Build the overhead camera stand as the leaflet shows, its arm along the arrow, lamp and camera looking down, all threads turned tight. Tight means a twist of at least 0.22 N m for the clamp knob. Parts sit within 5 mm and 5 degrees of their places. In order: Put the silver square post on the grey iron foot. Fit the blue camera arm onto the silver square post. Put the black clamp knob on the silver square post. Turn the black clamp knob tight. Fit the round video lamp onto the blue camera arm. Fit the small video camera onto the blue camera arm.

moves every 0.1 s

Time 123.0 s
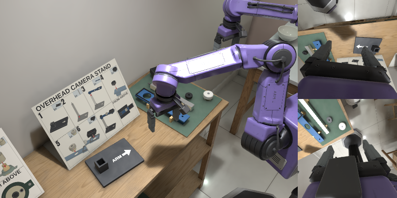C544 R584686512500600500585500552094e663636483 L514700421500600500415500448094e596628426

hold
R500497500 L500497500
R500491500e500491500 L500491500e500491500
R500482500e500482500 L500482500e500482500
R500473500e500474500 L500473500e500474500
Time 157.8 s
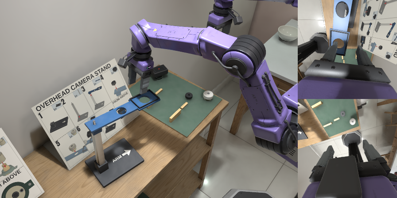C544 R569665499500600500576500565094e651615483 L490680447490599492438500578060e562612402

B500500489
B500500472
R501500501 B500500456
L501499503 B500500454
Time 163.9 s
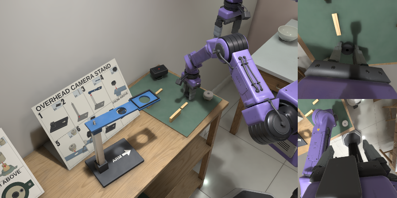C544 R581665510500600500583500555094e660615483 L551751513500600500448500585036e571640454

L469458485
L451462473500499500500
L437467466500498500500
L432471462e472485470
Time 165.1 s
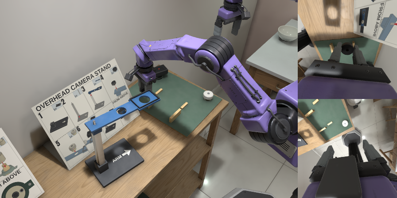C544 R581665510500600500583500555094e660615483 L494714477501600500443500582036e548625422

L450454449500498501500
L453453447500498501500
L456453444
L459454442499498500500
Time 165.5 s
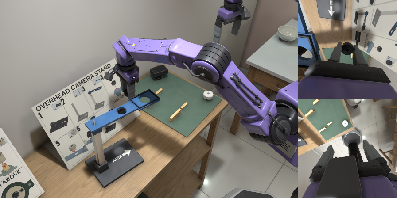C544 R581665510500600500583500555094e660615483 L478699459500600501442500581036e544624410

L462455440
L465457437499498500500
L468459433
L472462431500498500500
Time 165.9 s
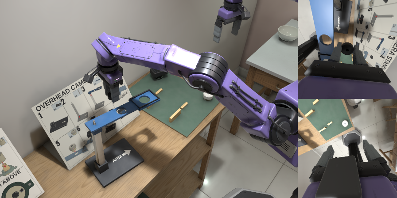C544 R581665510500600500583500555094e660615483 L465684438501600500440500580036e540625401

L474466429
L478472434500498500500
L483479446
L489486463
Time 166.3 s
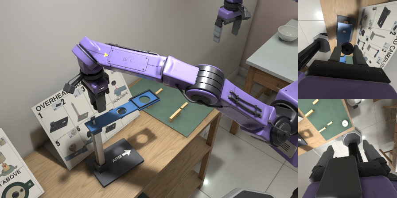C544 R581665510500600500583500555094e660615483 L457674415501600501439500579036e537629392

L495492481
hold
L500499500
hold
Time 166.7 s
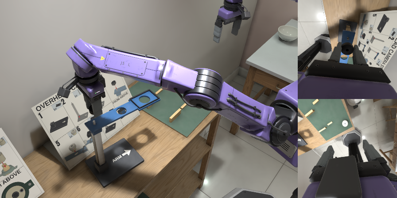C544 R581665510500600500584500555094e660615483 L456672410501600500438500579036e536630391

hold
L498506498
L495512496
L494517495
